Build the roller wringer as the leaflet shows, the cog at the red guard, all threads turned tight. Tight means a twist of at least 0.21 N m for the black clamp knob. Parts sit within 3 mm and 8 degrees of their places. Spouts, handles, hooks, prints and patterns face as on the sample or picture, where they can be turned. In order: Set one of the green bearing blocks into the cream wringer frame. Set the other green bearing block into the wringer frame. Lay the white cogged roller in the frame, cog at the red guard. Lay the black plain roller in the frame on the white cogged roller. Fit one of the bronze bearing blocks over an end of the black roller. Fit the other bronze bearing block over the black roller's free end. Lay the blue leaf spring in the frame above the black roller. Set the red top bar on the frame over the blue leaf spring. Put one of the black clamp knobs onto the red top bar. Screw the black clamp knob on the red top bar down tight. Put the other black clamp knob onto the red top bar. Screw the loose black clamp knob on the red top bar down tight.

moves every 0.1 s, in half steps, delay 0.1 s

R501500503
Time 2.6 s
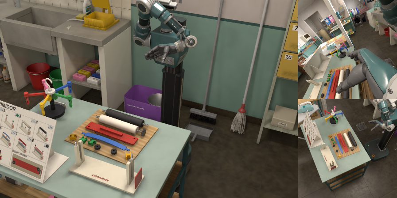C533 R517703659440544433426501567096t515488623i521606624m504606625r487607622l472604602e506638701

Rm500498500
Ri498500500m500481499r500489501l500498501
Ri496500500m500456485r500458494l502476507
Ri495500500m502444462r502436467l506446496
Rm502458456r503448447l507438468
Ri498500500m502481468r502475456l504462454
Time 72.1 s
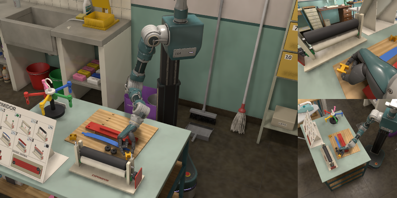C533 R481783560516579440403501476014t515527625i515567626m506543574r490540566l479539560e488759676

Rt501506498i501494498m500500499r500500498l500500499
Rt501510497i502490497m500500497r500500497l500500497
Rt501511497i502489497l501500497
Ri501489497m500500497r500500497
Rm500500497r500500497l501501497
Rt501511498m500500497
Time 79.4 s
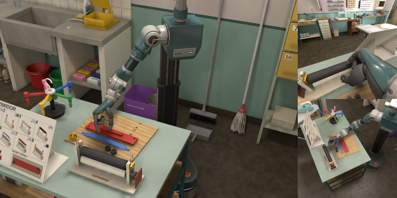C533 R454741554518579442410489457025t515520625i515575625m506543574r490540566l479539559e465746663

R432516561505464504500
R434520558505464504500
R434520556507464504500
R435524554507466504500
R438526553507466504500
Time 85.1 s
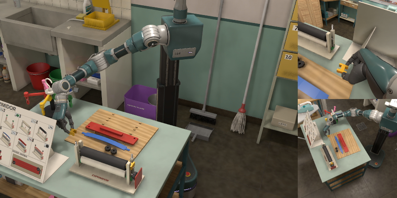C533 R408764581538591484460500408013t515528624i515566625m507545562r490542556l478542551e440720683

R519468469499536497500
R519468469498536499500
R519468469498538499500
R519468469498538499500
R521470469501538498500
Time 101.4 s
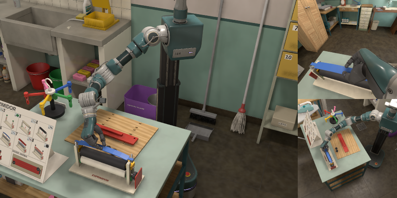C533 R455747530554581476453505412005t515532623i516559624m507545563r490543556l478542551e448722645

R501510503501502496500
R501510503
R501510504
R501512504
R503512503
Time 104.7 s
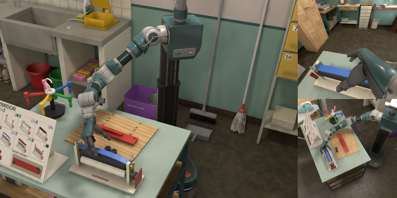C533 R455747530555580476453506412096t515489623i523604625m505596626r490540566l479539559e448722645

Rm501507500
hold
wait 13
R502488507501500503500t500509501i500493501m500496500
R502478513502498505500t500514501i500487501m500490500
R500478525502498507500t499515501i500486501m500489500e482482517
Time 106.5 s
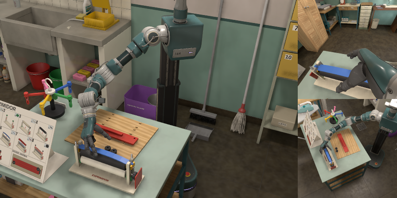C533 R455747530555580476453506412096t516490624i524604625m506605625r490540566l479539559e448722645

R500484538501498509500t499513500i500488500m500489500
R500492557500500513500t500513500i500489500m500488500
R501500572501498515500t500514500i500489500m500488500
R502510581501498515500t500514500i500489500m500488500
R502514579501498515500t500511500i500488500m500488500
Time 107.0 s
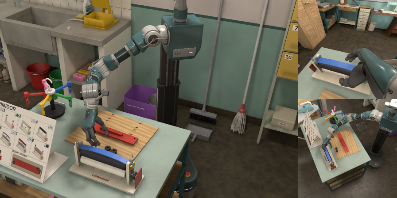C533 R454744542547586478453503412058t515512624i524583626m506587626r490540566l479539559e441718657

R505520578504498514500t500508500i500490500m500488500
R505522578504498514500t500502500i500494500m500493500
R505526578506498515500t500502500i500497500m500494500
R505526578506498515500t500502499i500497499m500498499
R508528577506498513500t501512497i499493498m500494498r500500498l500500498
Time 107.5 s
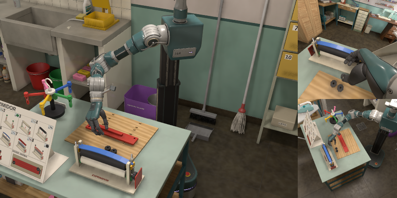C533 R454750563535592480455498411033t515523624i524570626m506572626r490540566l479539559e441722676

R510530575509500511500t500501500i500500499m500499500r500500501l501500500
R511532573509502511500t500498501i500502501r500500501l500500501
R511534572508502513500r500500501
R511536572510500514500
R514538570510502514500
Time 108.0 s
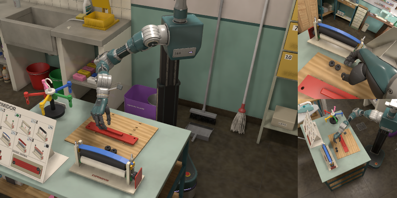C533 R455758583523596486454498411029t515526624i524569625m506569625r490540566l478539560e445726693

R514540564510502514500t500499500
R516542558510502514500
R512536540509502511500
R507524522508502509500
R504512506504500506500
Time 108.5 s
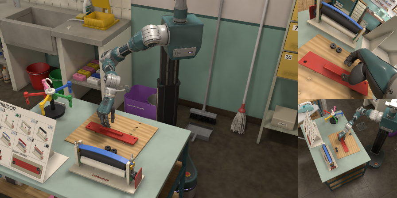C533 R457769600511599494453500412030t515524624i524569626m506569625r490540566l478539560e451728706

R504504501
hold
hold
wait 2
R501500498
R501502496
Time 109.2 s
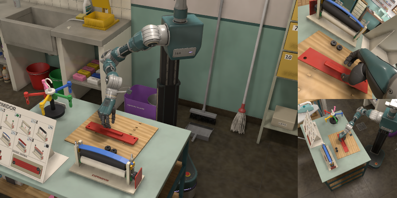C533 R458770601508600496453501412030t515524624i524569626m506569625r490540566l478539560e451728706

hold
hold
hold
R502510501501500503500
R504524499e499502497
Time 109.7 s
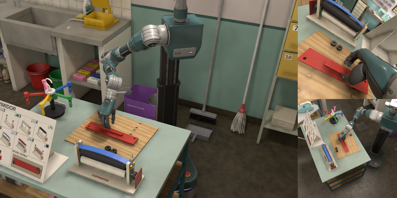C533 R458771600508600496453501412030t515524624i524569626m506569625r490540566l478539560e451729706

R503532499501500503500
R502534501
R502530501
R504524501
R502512501
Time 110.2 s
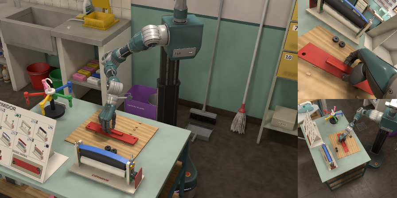C533 R458779600507600497453501412030t515524624i524569626m506569625r490540566l478539560e453730705

hold
hold
Rt500503500i500496500m500497500
Rt500505500i500494500m500495500
Rt500505500i500494500m500495500
Rt500505500i500494500m500495500
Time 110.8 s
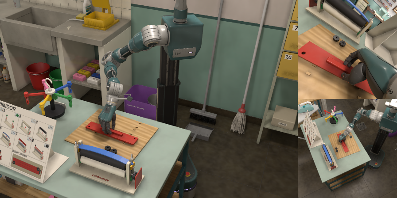C533 R458780600506600497453501412023t515528624i524565626m506566625r490540566l478539560e453731706

Rt500504500i500494500m500495500
Rt500504500i500494500m500495500
Rt500499500i500499499m500495500
Rt500505499i499495499m500498499l501500499
R504500501t501512496i499492497m500496497r500500497l501500498
Rt502520494i498489497m499493496l501500497
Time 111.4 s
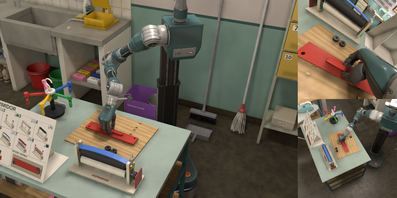C533 R458780600506600497453501412015t515531625i524560626m507561626r490540566l479539560e453731706

Rt502519493i498490496r500500497
Rt502519494i498489496m499492497r500500497l501500497
Rr500500497
Rr500500497l500500498
Rr500500497l500500498
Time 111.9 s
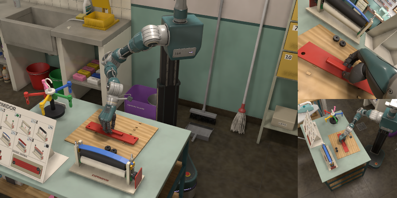C533 R458780600507600497453501412013t515532624i524560626m506560625r490540561l479539555e453731706

R502496501
R502486501r500501497l500501498
R501472498
R502460488497498501500
R505452474495498502500r499501499l500501499
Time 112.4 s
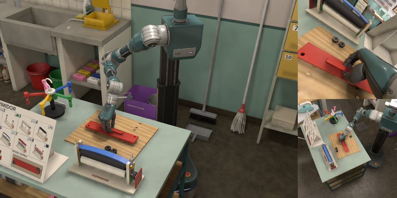C533 R458777600507600497453501412013t515532624i524560626m506560625r491541557l479540553e453730705

R505446453492498506500
R505442436489498507500
R504438427487498506500r500501499l500501499e478496433
R503438423488498504500e476490428
R503438423490500505500e476486422
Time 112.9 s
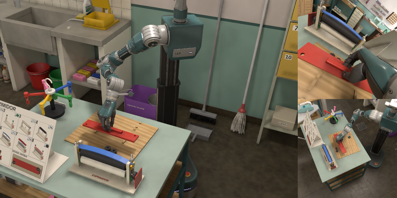C533 R458763584502599488455491411013t515532624i524560626m506560625r490542556l478542551e448730693

R501438422492500504500
R500440420495498502500
R500442420
R500442420501498498500
R499442417503498497500
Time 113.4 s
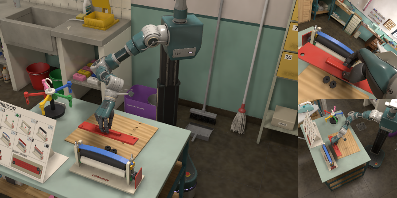C533 R458749561500599485456486411013t515532624i524560626m506560625r490542556l478542551e443725670

R495444416506498496500
R493446415508498494500
R493452415510498495500
R496462420510498495500
R498480438508498496500
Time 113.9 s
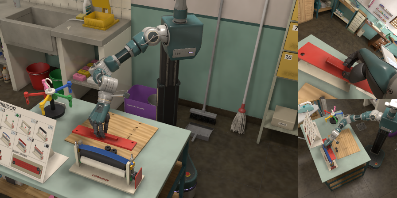C533 R456737538505600494457497410013t515532624i524560626m506560625r490542556l478542551e444715644

R500496458503498497500
R500510481501500498500
R501516496500500500500
R501510503500500500500
hold
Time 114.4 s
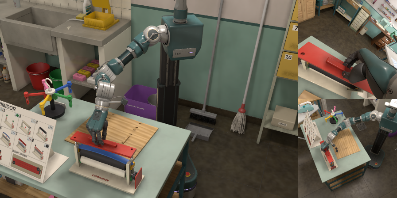C533 R455740530507600498458501409013t515532624i524560626m506560625r490542556l478542551e451715632

hold
hold
hold
hold
R502492505
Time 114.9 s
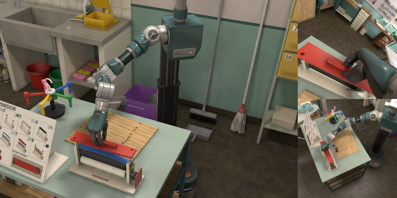C533 R455740530507600498458501409013t515532624i524560626m506560625r490542556l478542551e451715632

hold
hold
hold
R503498503497502501500
R503502503497504503500
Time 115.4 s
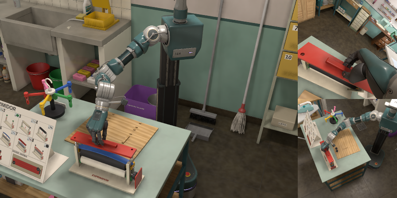C533 R455740530507600498457501410013t515532624i524560626m506560625r490542556l478542551e451715633

R502504505497504503500
R502504505
hold
hold
hold
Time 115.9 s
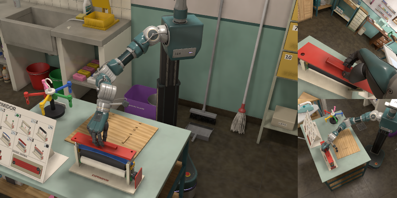C533 R456741530506600496455499411013t515532624i524560626m506560625r490542556l478542551e451716634

R501498503
R501504503498500499500
R501508503
R501506503
hold
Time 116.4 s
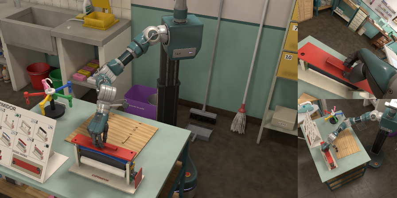C533 R456743530506600495455498410013t515532624i524560626m506560625r490542556l478542551e451717634

hold
hold
R502502505
R502508505499500502500
R501510504
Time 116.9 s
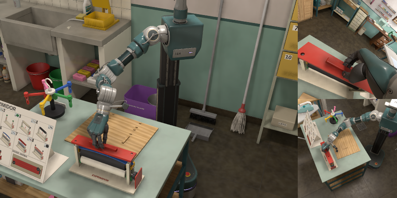C533 R456745530506600495455498411013t515532624i524560626m506560625r490542556l478542551e451717634

R501510503
R501510503
R502508505t503519493i498488496r500501500
R502502505
hold
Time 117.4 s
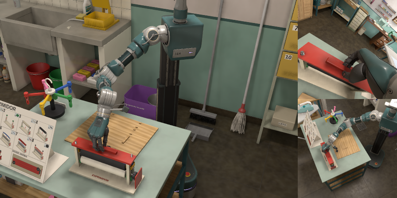C533 R455749530505600495455498411013t515532624i524560626m506560625r490542556l478542551e452719635

hold
R501496503502500501500
R501500503t502514496i498491497m500494497
Rt501505499i499497499m500498499
Rt500499500i500501500m500501500
Rt500499500i500502500m500501500
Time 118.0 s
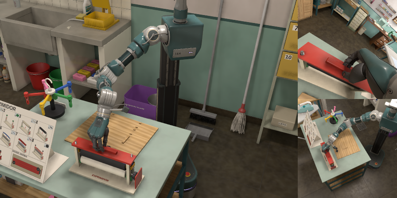C533 R455749530505600496455498411014t515531624i524560626m506561625r490543556l478542551e452719635

Rt500498500i500502500m500502500
Rt500498500i500502500m500502500
R503498503t500495500i500506500m500506500r500499501l500499501
Rt500490500i500511500m500510500r500497503l500500503
Rt500488500i500513499m500512500r500498506l500499504
Rt500492500l501498506
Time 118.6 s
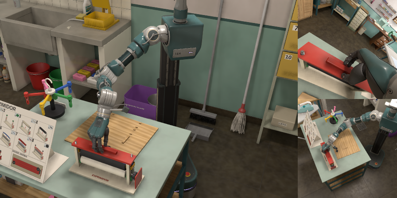C533 R455749530505600496455498410032t515523625i524570626m506570625r490541558l478542553e452719635

Rr500500503
Rr500500502l500500502
Rr500500502l500500502
Rr500500502
R501496503r500500502l501499502
R501484503r500500502
R502470505497502501500
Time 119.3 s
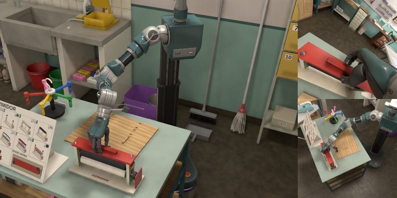C533 R455749530505600496455498410045t515517624i524577625m506576626r490540564l478539559e452719635

R505466516497506501500
R506472532496512499500
R506486555492518497500
R508502577490522499500
R507520589492524499500
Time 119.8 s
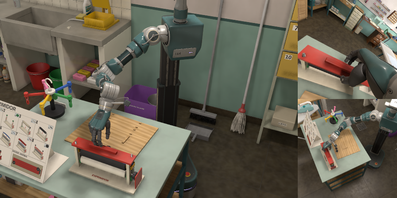C533 R456743536505600491448495415045t515517624i524577625m506576626r490540566l479539560e448718640

R507534591496524501500
R504548586500526500500
R501560578506526502500
R498570569512528502500e504522537
R497578558515528501500e511524523
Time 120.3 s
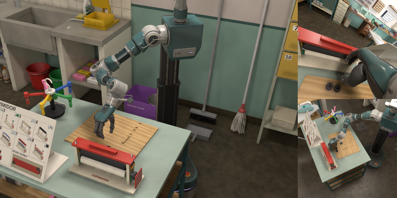C533 R457753559501599487430492429045t515517624i524577625m506576626r490540566l479539560e444723659

R498580544515526501500e518530510
R498576529515524501500e523532500
R499558516511520499500e522524493
R502538507506514500500
R502520505
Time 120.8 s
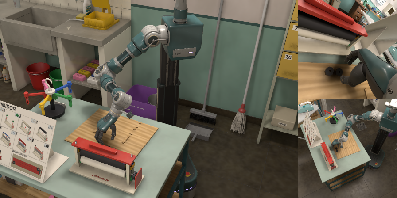C533 R456772569500600499415499447045t515517624i524577625m506576626r490540566l479539560e448730661

R501504503500502500500
hold
hold
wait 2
R501500503
hold
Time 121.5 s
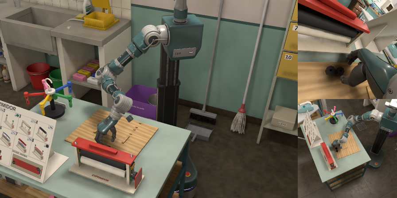C533 R456775570499600500414500450045t515517624i524577625m506576626r490540566l479539560e449731661

hold
hold
R502510501502500501500
R504522501
R504528501
R502530501
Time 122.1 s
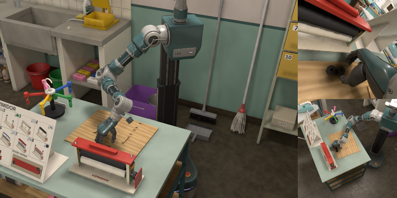C533 R456778570499600501414500450045t515517624i524577625m506576626r490540566l479539560e450732661

R501528503
R501522503
R501512503
R501504503
hold
